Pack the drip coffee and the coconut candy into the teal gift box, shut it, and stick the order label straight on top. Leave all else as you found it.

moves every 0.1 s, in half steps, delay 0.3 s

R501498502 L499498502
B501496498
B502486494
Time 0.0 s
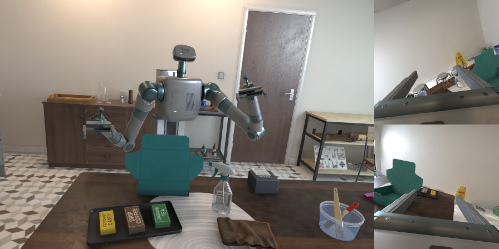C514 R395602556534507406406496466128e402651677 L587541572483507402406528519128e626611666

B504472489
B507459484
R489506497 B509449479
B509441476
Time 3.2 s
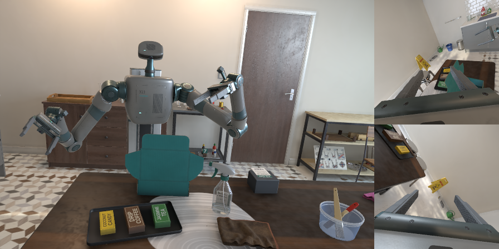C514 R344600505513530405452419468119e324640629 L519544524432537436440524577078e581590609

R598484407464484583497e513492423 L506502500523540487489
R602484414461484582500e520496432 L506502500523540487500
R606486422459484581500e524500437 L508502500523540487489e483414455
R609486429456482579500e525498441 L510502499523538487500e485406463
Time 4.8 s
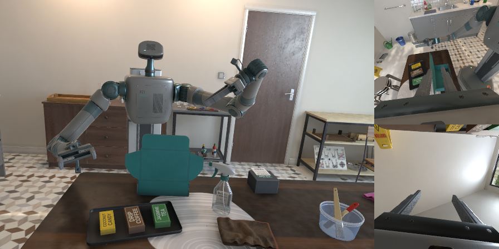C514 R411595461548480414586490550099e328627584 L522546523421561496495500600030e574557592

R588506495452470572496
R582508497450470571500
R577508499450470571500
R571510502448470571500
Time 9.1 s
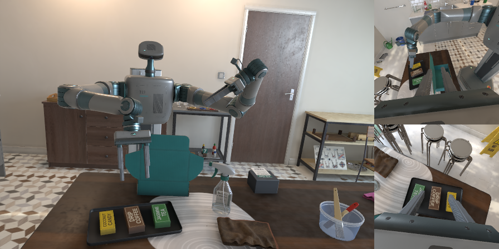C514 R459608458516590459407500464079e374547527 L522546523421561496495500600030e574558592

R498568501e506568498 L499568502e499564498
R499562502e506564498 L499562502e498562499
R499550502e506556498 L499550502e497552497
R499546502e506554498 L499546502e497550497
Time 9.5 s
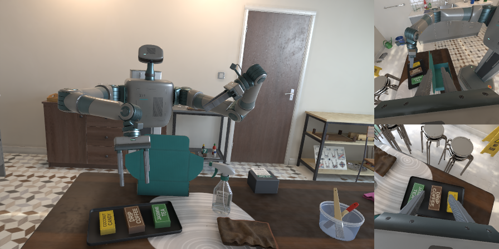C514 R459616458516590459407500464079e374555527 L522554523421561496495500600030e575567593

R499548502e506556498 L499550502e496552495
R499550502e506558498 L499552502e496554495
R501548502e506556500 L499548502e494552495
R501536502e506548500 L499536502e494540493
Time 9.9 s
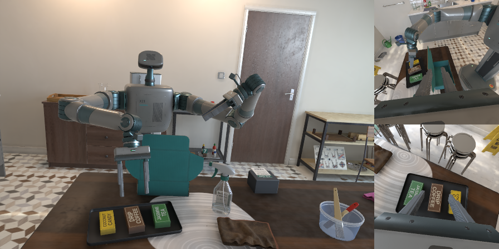C514 R459626458516590459407500464079e374564527 L522563523421561496495500600030e575575593

hold
hold
hold
hold
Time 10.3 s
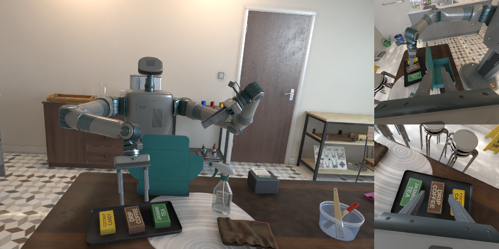C514 R459634458516590459407500464079e374572527 L522571523421561496495500600030e575583592

hold
hold
R498504501
R498518494
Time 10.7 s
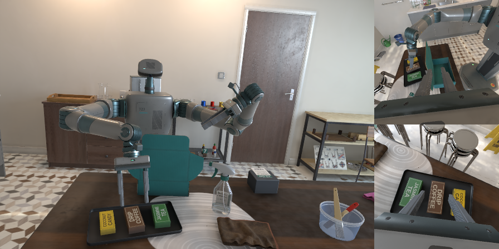C514 R459634458516590459407500464079e374572527 L522571523421561496495500600030e574583592

R501536489
R502552485
R503556489500498500497
R500552494
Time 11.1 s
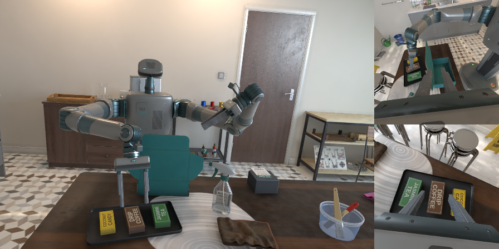C514 R459635457516590459407500464079e375573527 L522571523421561496495500600030e574583592

R499542498500500500497
R500536500
R499532502498500501497
R499522502
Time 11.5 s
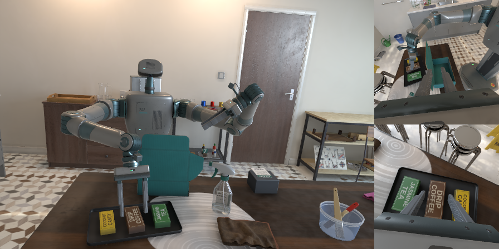C514 R460644455516590460407500464073e376578526 L522572523421561496495500600030e575583592

R499512502499500498497
R499504502499500498500
R501500502500500500497
hold
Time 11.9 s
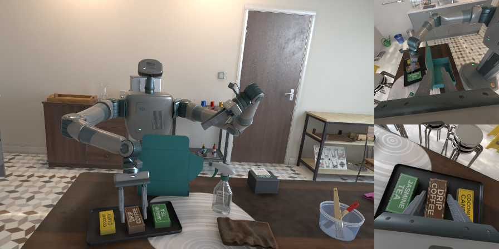C514 R460650455515590459407499464067e376581526 L522572523421561496495500600030e575583592

R501498502500500500497
hold
R498496501500500500497
hold
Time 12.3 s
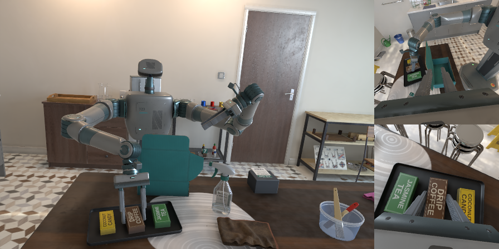C514 R460650455515590459407500464061e376581526 L522572523421561496495500600030e575583592

R499498502500500500497
R499498502
R499492502
R499470502
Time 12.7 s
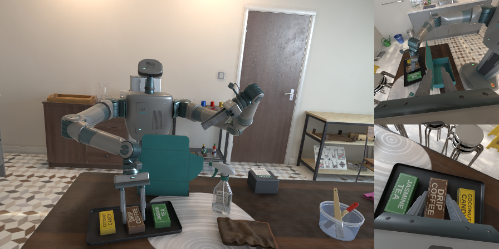C514 R460650455515590459407500464058e376581526 L522572523421561496495500600030e575583592

R497442503
R486414510
R469400523
R441404540500502500500
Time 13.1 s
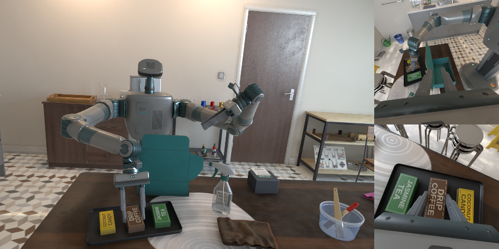C514 R460646455516590459407500464057e376579527 L522572523421561496495500600030e575583592

R417418557500504500500e413456517
R401432570500506500500e393458527
R395438576500506500500
R393444583500506500500
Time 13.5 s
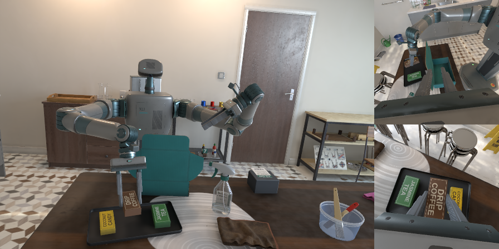C514 R452631460515590459406500465057e366571528 L522572523421561496495500600030e575583592

R396446588502506499500
R400448595502508501500
R404450600502508501500
R410454607502508501500
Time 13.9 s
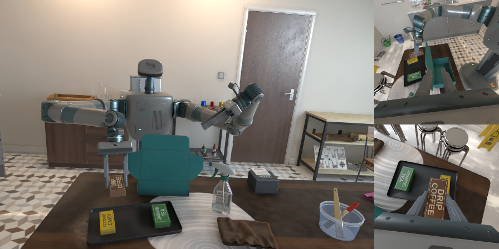C514 R435622473514589457405500468057e347566535 L522571523421561496495500600030e574583592

R417458611502508501500e416482549
R429462620502508499500e428482548
R443464627500510500500e441480542
R464474635501510502500e465478529
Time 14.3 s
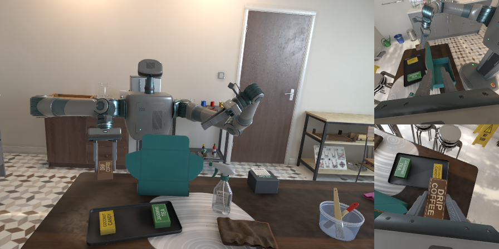C514 R421614490512590457404500472057e331563543 L522571523421561496495500600030e574583592

R490482638502512501500
R524494633502512501500
R556506621502512501500
R586514602502512501500
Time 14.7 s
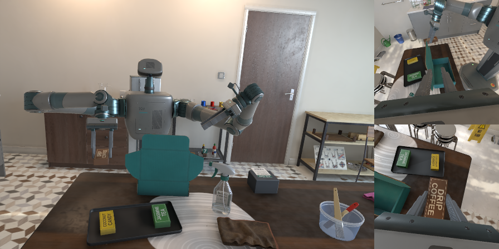C514 R414609511510589456403500477057e323559549 L522572523421561496495500600030e574583592

R609522583502512501500e647462431
R624528562502510499500
R632530545500508500500
R635530530500508500500
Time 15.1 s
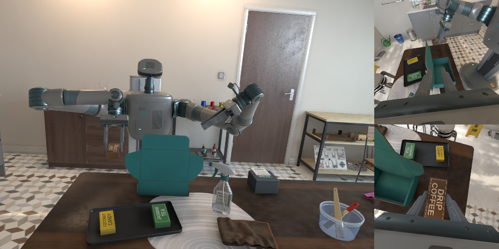C514 R425611529507590456401500484057e338554541 L522572523421562496495500600030e574583592

R636530517500506500500e666502461
R637530506502506499500e657508474
R637530498499504498500e647514483
R638530494499504498500e641520491
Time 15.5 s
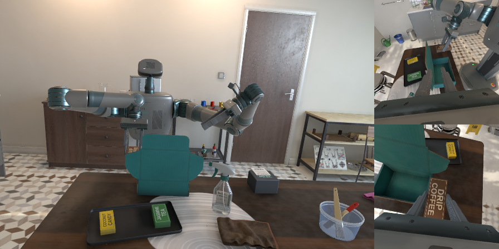C514 R448616534504590456401499489057e367551532 L522572523421561496495500600030e574583592

R637530490499504498500e634524497
R633528487499504498500e628528503
R623526486499504498500e615524509
R601520488
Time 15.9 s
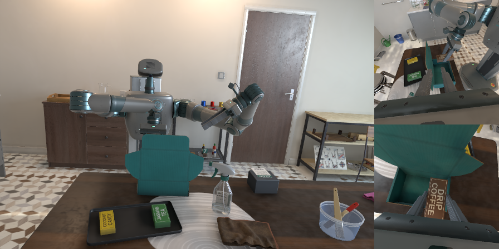C514 R470622533502590456400499492057e391553529 L522572523421561496495500600030e574583592

R572514490499502498500
R542506494
hold
hold
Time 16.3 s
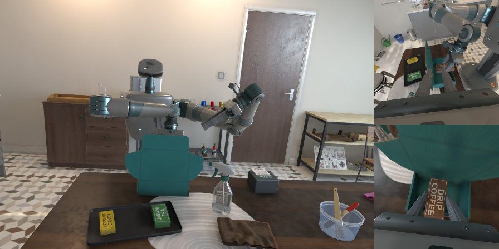C514 R489626530501590457400499495057e408556531 L522572523421561496495500600030e574583592

hold
hold
R500514485
R505532474499498498500
R503558474
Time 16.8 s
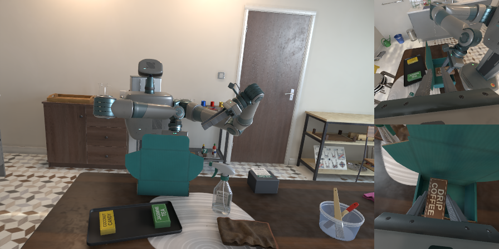C514 R491626530502590456400499495057e410557531 L522572523421561496495500600030e574583592

R501576483
R498586494
R498582501 L497498503
R497566503
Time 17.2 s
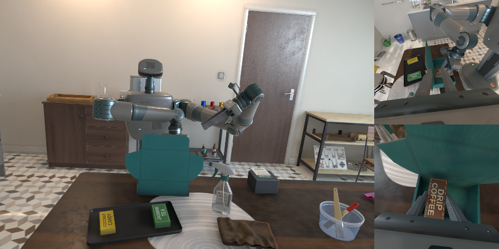C514 R492633526503590457400500494057e410563530 L522572523421561496495500600030e574583592

R499546502
R498532501
R498524501
R498514501
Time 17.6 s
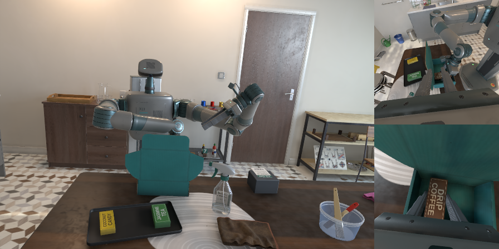C514 R492646526503590456400500494057e411571529 L522572523421561496495500600030e575583592

R498506501500500500515
hold
hold
hold
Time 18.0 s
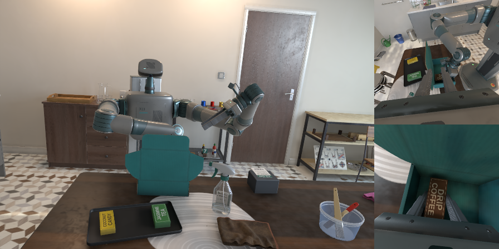C514 R492650526503590456400500494057e411573529 L522572523421561496495500600030e575583592

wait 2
R497472505e501478502
R498444507
R499406511
R491386513
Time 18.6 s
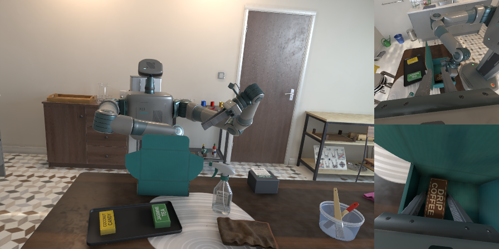C514 R492650526502590457400500494072e411573529 L522572523421561496495500600030e575583592

R468384511498500501500
R436398510498498501500
R402432505496496499500
R375464500496496499500e378472489
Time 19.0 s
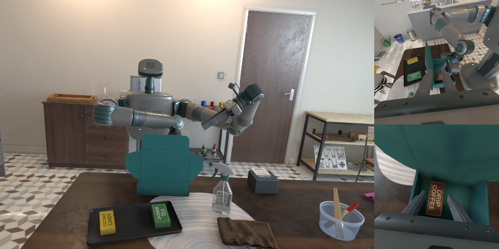C514 R491633527503590456400500494072e409562530 L522572523421561496495500600030e575583592

R362486496494496500500
R359496493494496500500
R357500487494494500500
R358500478494494500500
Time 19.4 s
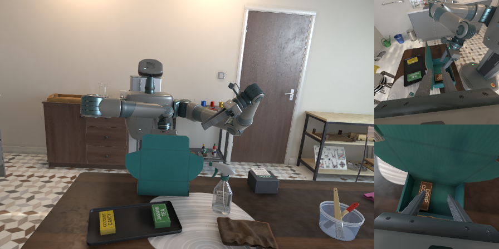C514 R473625528504589454400501491072e392556529 L522572523421561496495500600030e575583592

R358502470494494500500e336516522
R362502463494494500500e333520534
R367504451491492498500e332526546
R375506440491492498500e337532555
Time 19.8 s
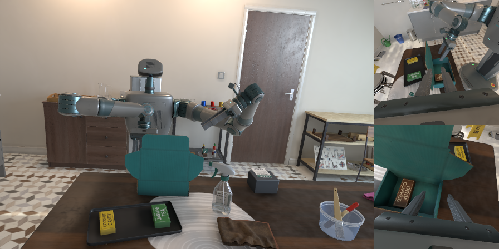C514 R450625525507587450401501488072e366557530 L522572523421561496495500600030e575583592

R384508423489490499500
R397510409489490499500
R417512391487490498500
R436514377487490498500e422538545
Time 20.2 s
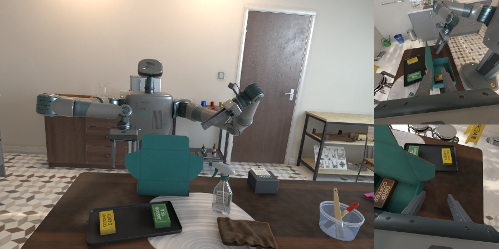C514 R429626516510584447401501483072e338562539 L522572523421561496495500600030e575583592

R462514367485490498500e455530525
R487514362485488498500e487522506
R514514361486488496500e515516487
R534514363487488498500
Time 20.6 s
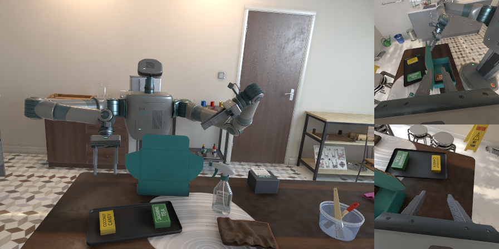C514 R416628497515580442403501477072e323568548 L522572523421561496495500600030e575583592

R554512370487490498500
R568508376487490498500
R579508384488492495500e587516448
R582506393489492497500e588510452
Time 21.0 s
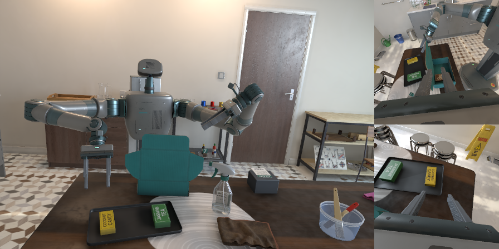C514 R419631474519576438404500470072e327571545 L522572523421562496495500600030e574583592

R571504415491494496500
R558502440
R536498467495498497500
R521496486
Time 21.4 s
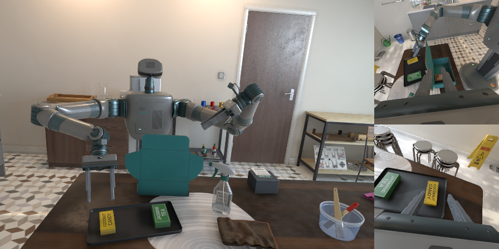C514 R431633455523572435406500466072e339573537 L522572523421561496495500600030e575583592

hold
hold
hold
hold
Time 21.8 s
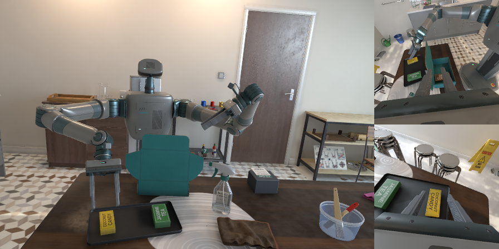C514 R435633450525571434406500465072e344574535 L522572523421561496495500600030e575583592

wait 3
R501498504
hold
hold
R501496502
hold
hold
R505516494
R507534488500500500497
R508552485
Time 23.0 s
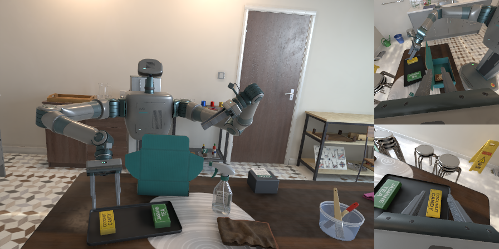C514 R435633451525571434406500465072e344574535 L522572523421561496495500600030e575583592

R506552486
R504548493500502500500
R503540497498502501497
R501536502e515516494
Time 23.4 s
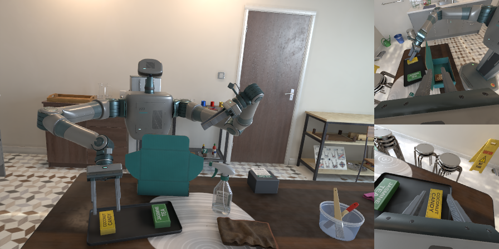C514 R437640448525571434406500465069e346578534 L522572523421561496495500600030e575583592

R501530502500500500497e510514497
R499522502e506512498
R499510502500500500497e504506499
R499504502e504506499
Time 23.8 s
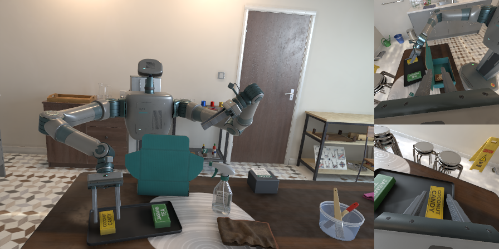C514 R437647448524571433406500466063e348581533 L522572523421561496495500600030e575583592

R501498502500500500497
R501498502500500500500
R501498502500500500497
hold
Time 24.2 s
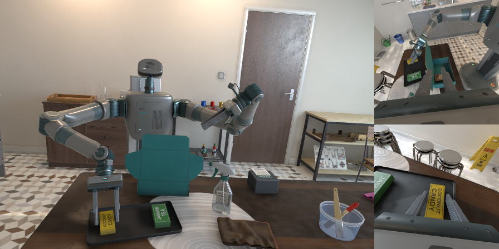C514 R437649448524571434406500466057e348582533 L522572523421561496495500600030e575583592

R501498502500500500497
hold
R499498502500500500497
hold
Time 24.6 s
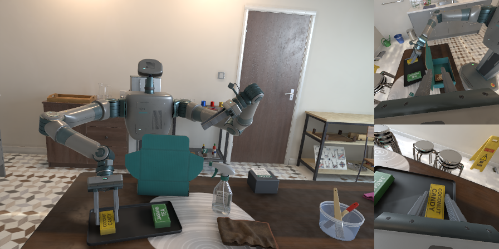C514 R437649448524571434406500466051e348582533 L522572523421561496495500600030e575583592

R499496502500500500497
hold
R499498502
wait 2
R499472502
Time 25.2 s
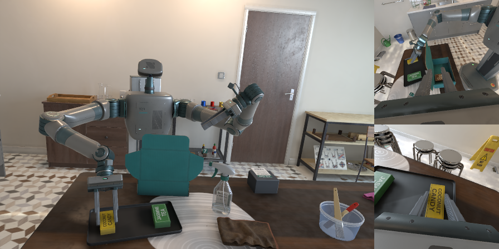C514 R437649448524571434406500466049e348582533 L522572523421561496495500600030e575583592

R499444502
R496410507
R491394519500502500500e487448506
R481386541e471440515
R472386560500504500500e459438522
R464392579500506500500
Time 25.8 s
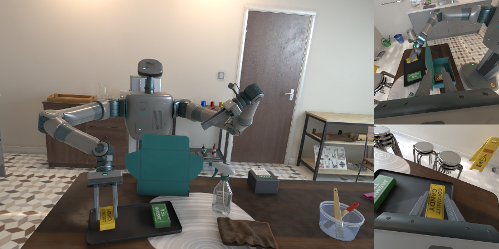C514 R436640448524571434406500466049e346576534 L522572523421561496495500600030e575583592

R465396589500508500500
R467400597500508500500
R473402601500508500500
R477406609500508500500e472452525
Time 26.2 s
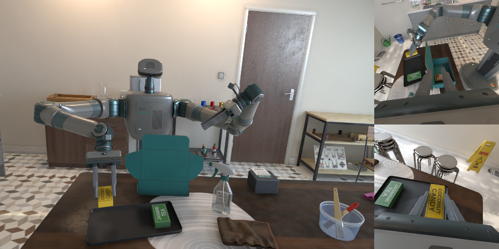C514 R432622458523571433405500468049e338567539 L522572523421561496495500600030e575583592

R482410611501508502500e479448523
R490416617501508502500e488448518
R495422620501508502500e500446515
R504428624502508499500e511446509
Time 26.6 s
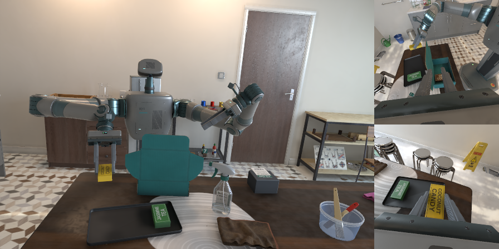C514 R428606474520570432404500472049e332559544 L522572523421561496495500600030e575583592

R512436628502510499500e526440503
R523448631502510499500e544438496
R534462632501510502500e567434487
R549482627501510502500e593436477
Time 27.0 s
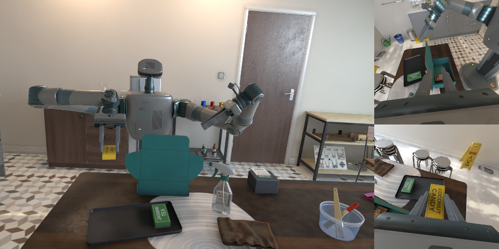C514 R427593494517570431403500477049e332550546 L522572523421561496495500600030e574583592

R563504619501512502500e620442468
R578530605500512500500e645454462
R588556587500510500500e661476458
R593576563500510500500e664486463
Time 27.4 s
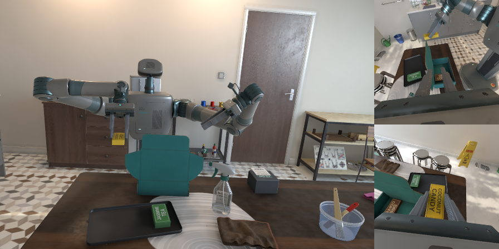C514 R434588515513570430402500482049e345539543 L522572523421561496495500600030e574583592

R593592542502508499500e659496473
R591600520502508499500e647518474
R585604507502506499500e632546475
R580604498500506500500e619568472
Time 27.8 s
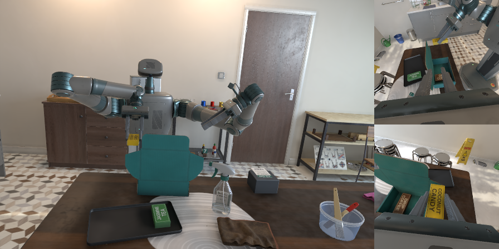C514 R448597528508570429401500488049e372535537 L522572523421561496495500600030e574583592

R576600495500504500500e606574478
R563582494e581562485
R544560496499502498500e555548490
R525534499
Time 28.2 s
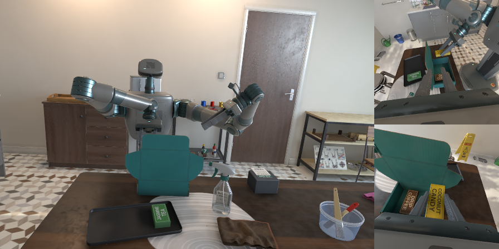C514 R463614528505571429400499493049e393543532 L522572523421561496495500600030e574583592

hold
R502504501
hold
hold
